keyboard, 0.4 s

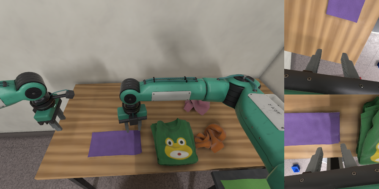R -37 535 309, 1 99 -11, 98 1 19, 41. L -345 495 312, 1 100 -1, 15 -1 -99, 45. Base. Head -3 46. Camera 1433, 0 72 70, 100 0 0

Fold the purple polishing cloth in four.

R> a40 f31 s1 i2 e3
